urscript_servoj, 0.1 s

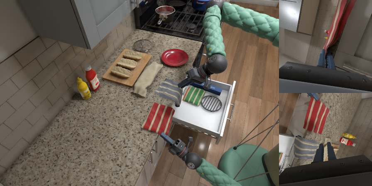R joints 93 49 -93 134 45 -85 -22, 687 -139 640, 71 0 -71, 66 35 66, 13. L joints 10 20 -28 105 -5 7 -62, 784 46 430, 78 -54 32, 26 -18 -95, 4. Torso joints 720. Base. Camera 805 517 1366, 11 -64 -76, -99 -7 -8
servoj([1.6257, 0.8634, -1.6291, 2.3465, 0.7923, -1.4872, -0.3927]) # right
rq_move(225) # right
servoj([0.1702, 0.3454, -0.4913, 1.8254, -0.0847, 0.1139, -1.0817]) # left
rq_move(245) # left
set_torso([0.720])
set_base([0.000, 0.000, 0.0000])

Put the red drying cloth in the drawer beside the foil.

servoj([0.2068, 0.4063, -0.5409, 1.8678, -0.0632, -0.0172, -1.0468]) # left
rq_move(255) # left
set_base([0.000, 0.000, -0.0002])
